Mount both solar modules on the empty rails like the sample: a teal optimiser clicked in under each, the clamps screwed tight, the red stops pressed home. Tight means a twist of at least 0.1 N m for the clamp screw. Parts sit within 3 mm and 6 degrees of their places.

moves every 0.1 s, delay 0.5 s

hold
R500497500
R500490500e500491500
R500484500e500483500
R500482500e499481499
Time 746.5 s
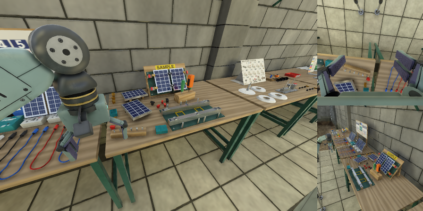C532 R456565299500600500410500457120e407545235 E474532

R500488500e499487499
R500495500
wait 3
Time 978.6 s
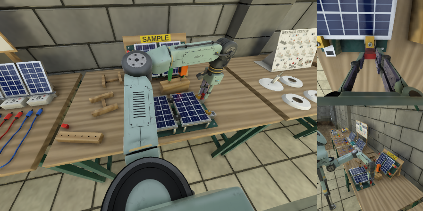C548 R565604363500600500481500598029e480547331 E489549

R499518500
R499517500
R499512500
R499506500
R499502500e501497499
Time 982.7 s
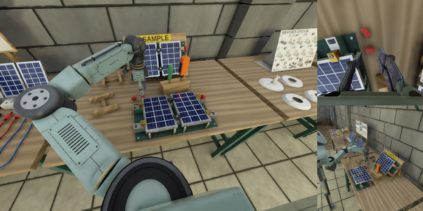C548 R474603371500600500502500600044e422555298 E489549

R500526501500502500500
R500526500
R500516500500501500475
R500509500
hold
hold
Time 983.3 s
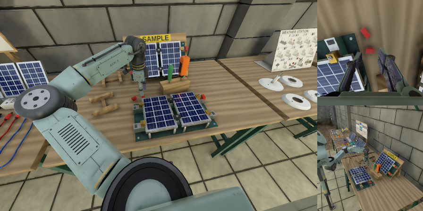C548 R473605371500600500503500600044e422556298 E489549

hold
hold
hold
hold
R500487499500499500500e501490498
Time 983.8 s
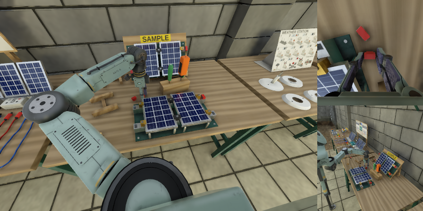C548 R474613371500600500505500600031e421561298 E489549

R500473497500498500500e502483497
R499459490500497500500e501478493
R499454480500496500500e497477485
R498461464500495500500e491480475
R498475451499494500500e485487466
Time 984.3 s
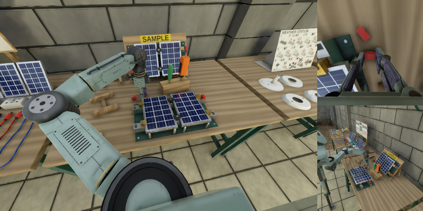C548 R474613371500600500505500600029e421561298 E489549

R497489443499494500500e481494459
R497498441499494499500e481498455
R498501441499494499500e483500454
R498503440498494499500e486502454
R498509442498494500500e487506454
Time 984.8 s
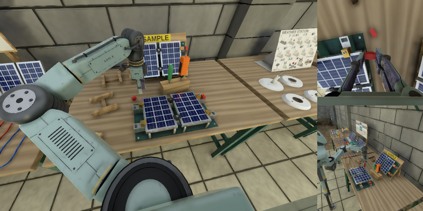C548 R473594363500600501498499600029e419551292 E489549

R498515447499495500500e489511457
R498519464499496500500e492513470
R499520481e496511485
R500515492e498507494
R500507497
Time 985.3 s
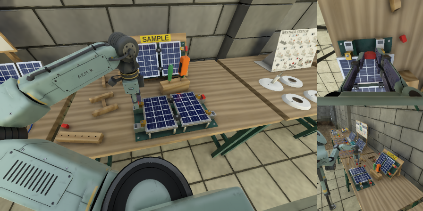C548 R471592332500600501487499599029e410549268 E489549

R500502499
hold
hold
hold
hold
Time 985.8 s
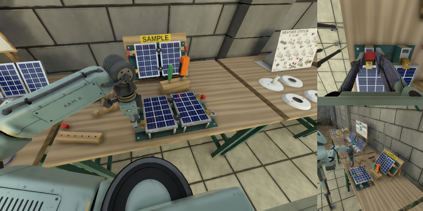C548 R470600315500600500481500598029e406554254 E489549

R500505499500499499500
R500509499
R499510499
R499509500
R500510500
R501511500
R500511500
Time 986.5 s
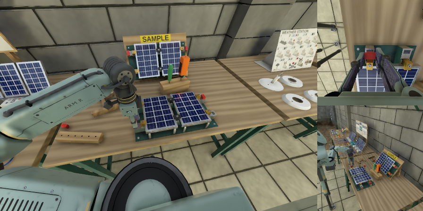C548 R470601315500600500481500598029e406555253 E489549

R500515500
R500517500e500505499
R500519500
hold
R500516500
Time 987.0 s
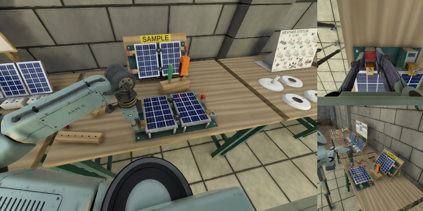C548 R470606315500600500481500598029e405558253 E489549

R500511500
R500505500
R500501500
R500497500499500500500
hold
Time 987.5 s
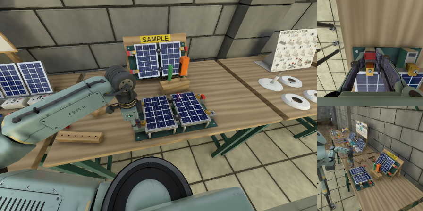C548 R470607315500600501481499598029e405558253 E489549

hold
R500498500499501500515
R500499500
hold
hold
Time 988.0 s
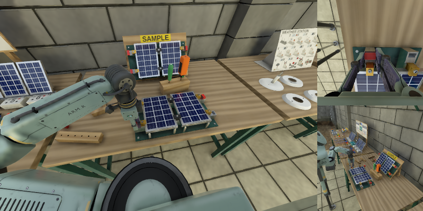C548 R470606315500600500481500598029e405558252 E489549

hold
hold
hold
hold
R497490500500498500500
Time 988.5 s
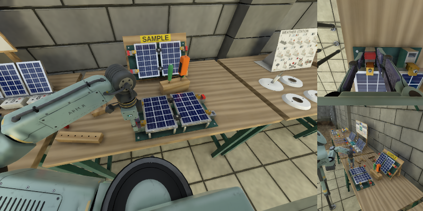C548 R470606315500600500481500598039e405558253 E489549

R490480500500496500500
R471482501500491500500e500495477
R451490503500484500500e502491461
R438496502500479500500e506486455
R434499502500476500500e506492461
R432500503500474500500e505498471
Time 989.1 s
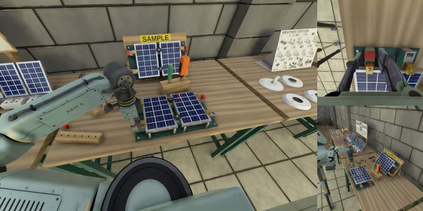C548 R469603315500600500479500598044e405557253 E489549

R432500503500473501500e503502480
R433500503500472501500e503499487
R432500503500471501500e502498493
R432501503500472501500e501498499
R432501503500473502500e499499504
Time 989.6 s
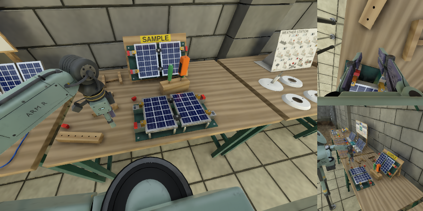C548 R441599316501600500447501585044e407553235 E489549

R435502503500476502500e498500509
R438504504500478501500e497502513
R450510503500483501500e497505512
R466513502500489501500e497506509
R484509502500495501500
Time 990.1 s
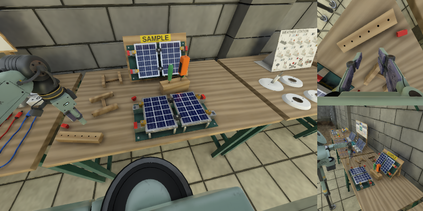C548 R404599318502600500412502548044e408553229 E489549

hold
hold
hold
hold
R501513501501500501500
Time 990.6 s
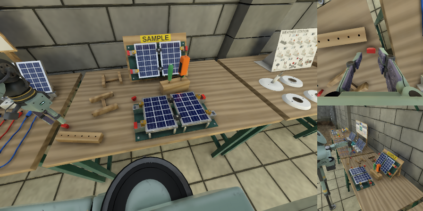C548 R379603319502600500402502519044e407555234 E489549

R502525502501500502500
R502526501
R501517500500500500475
R500509499
R500504500
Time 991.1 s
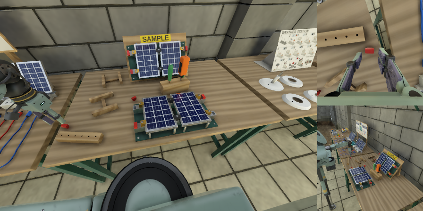C548 R378603320501600500402501519044e406555235 E489549

hold
hold
hold
hold
hold
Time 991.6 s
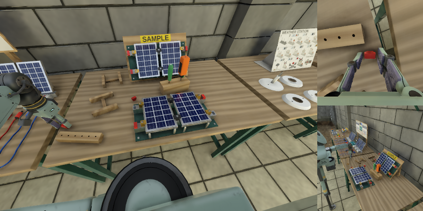C548 R379613320500600501402499518038e405561233 E489549

R502485501500503500500e502489501
R508470502500507500500e503482503
R525463507500513500500e504481503
R542468513500518500500e503484506
R554480517499522500500e502488509
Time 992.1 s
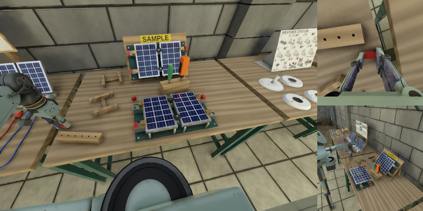C548 R379613320500600501402499518029e405561233 E489549

R562489519499525500500e500494512
R564497519500526499500e499498516
R564500519500526499500e498500520
R564501519500526499500e498501525
R566500520500527499500e499500531
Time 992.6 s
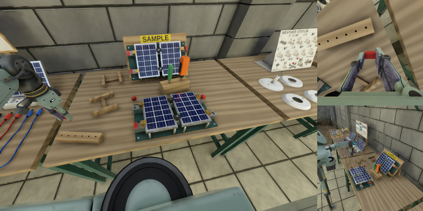C548 R392599324499600501408499539029e407554235 E489549

R565500520500526499500e501499535
R563500519500525499500e503499539
R563502519500523499500e505499542
R560503518500521500500e507498543
R547506513500515500500e507500535
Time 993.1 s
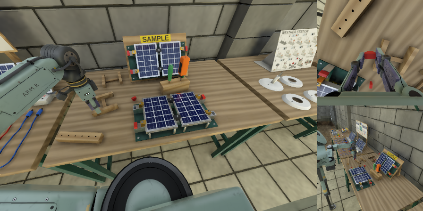C548 R426598333499600501437499577029e407551244 E489549

R531508509500510499500e505503524
R515507505500505499500e502504512
R506503503501502499500e501501504
R502500501
hold
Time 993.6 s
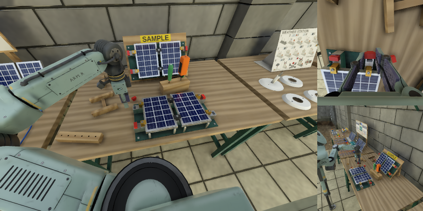C548 R459598343499600501474499597029e409550265 E489549

R500500500
hold
hold
hold
R500504500499501500500
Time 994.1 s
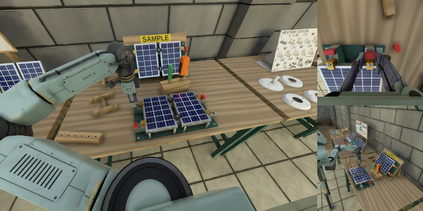C548 R465600344500600501481499598029e411550272 E489549

R500508499
R500510499
R499510500
R500510500
R500510500
R500511500
R500515500499500500500
R500517500
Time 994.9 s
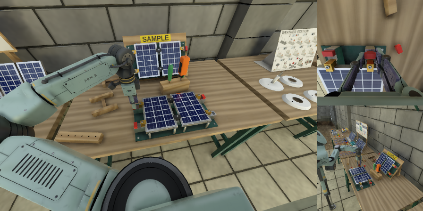C548 R465603344500600500482500598029e410552273 E489549

R499519500
hold
R499518500
R499512500
R499507500e500499499
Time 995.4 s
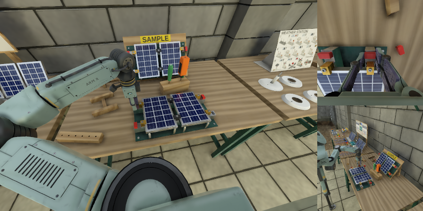C548 R465606345500600501482499598029e410554274 E489549

R499502500
R499499500
R499498500
hold
hold
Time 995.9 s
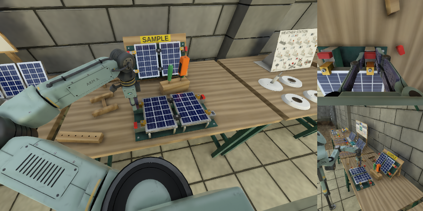C548 R465606345500600500482500598029e410554274 E489549

R499499500499500500515
R499500500
R500501500
R501501500500500500500
hold
R500500500
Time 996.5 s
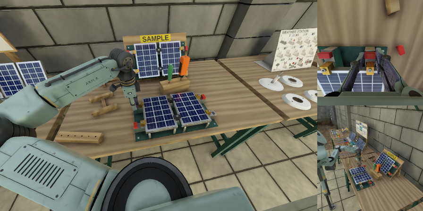C548 R465606344500600500482500598029e410553273 E489549

hold
hold
R500489502500503500500
R499479505500508500500
R496481515500520500500e505497512
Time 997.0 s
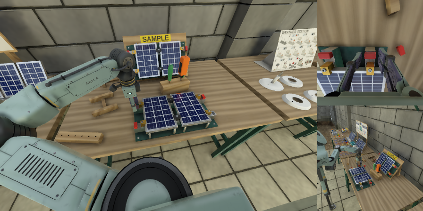C548 R465606344500600500482500598044e410553273 E489549

R493491525500531500500e506504520
R492497531500537500500e506510524
R493500531500539500500e507511524
R493501530500539501500e508509523
R493504529501538501500e509497517
R493509524501533500500e507496512
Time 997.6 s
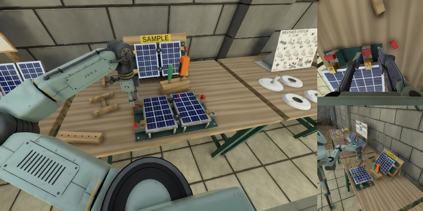C548 R464599349500600500502500600044e411552275 E489549

R495512517501525500500e504503509
R498509509501514500500
R499503503
hold
hold
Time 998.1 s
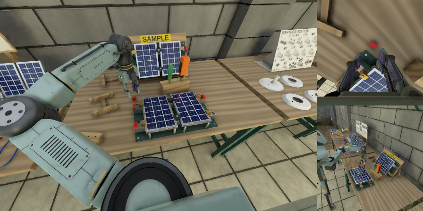C548 R460600365500600499566501575044e416555287 E489549

hold
R500514500500499500500
R500527500500498500500
R500527501500498500500
R500517500500499500475
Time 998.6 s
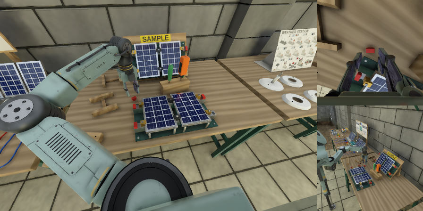C548 R459603368500600500578500562044e417556290 E489549

R500509500
R500504500
hold
hold
hold
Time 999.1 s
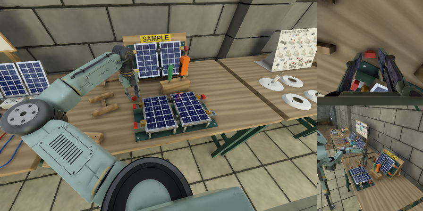C548 R459612368500600500577500564044e416561290 E489549

hold
hold
R501485500500498500500e502487499
R503468499500496500500
R511453497500493500500
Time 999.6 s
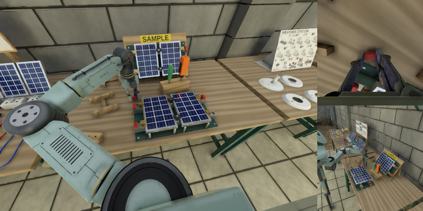C548 R459613368500600500577500564029e415562290 E489549

R522448493500489500500e511471505
R537456489500487500500e514470507
R551469485499487500500e516474510
R559484482499486500500e518479514
R561495482499485500500e518484516
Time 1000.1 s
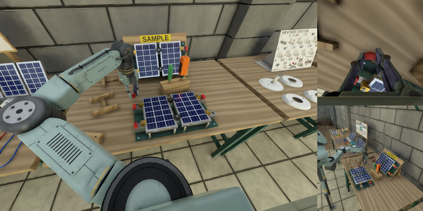C548 R460605368500600500574500567029e416558290 E489549

R562500481500484499500e521485518
R564500481500484499500e523493524
R564500481500484499500e526498529
R562501482500484499500e529503532
R563501481500483499500e533502532
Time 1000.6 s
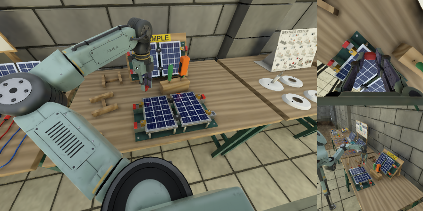C548 R484587360499600500555501583029e424544294 E489549

R562500481500483499500e538498529
R562500481500484499500e542501530
R564500481500484500500e547502530
R562502482500485499500e548506528
R562504482500486499500e551503523
